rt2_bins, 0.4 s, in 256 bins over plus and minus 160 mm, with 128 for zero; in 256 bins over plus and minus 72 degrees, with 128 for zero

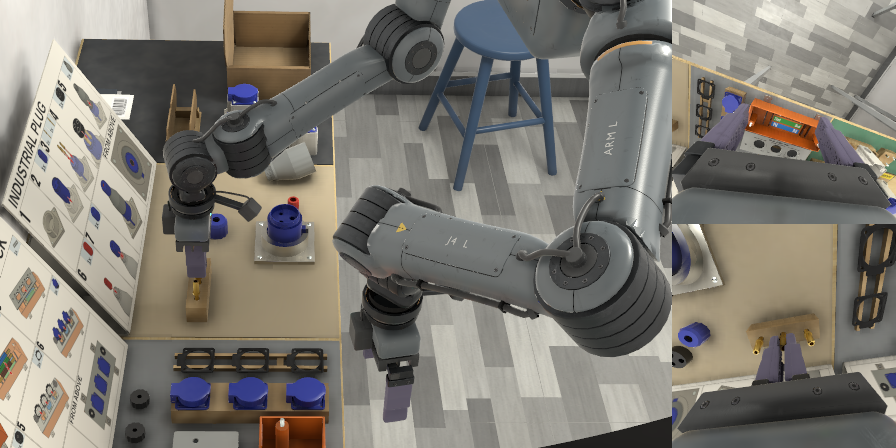R 484 -104 69, 0 0 -100, 18 98 0, 10. L 290 290 212, 0 0 -100, 0 100 0, 94. Base. Camera 573 1152 1271, -18 -73 -66, -98 21 3

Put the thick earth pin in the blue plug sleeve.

0 125 126 160 128 128 128 255 128 128 128 128 128 128 0 128 128 128
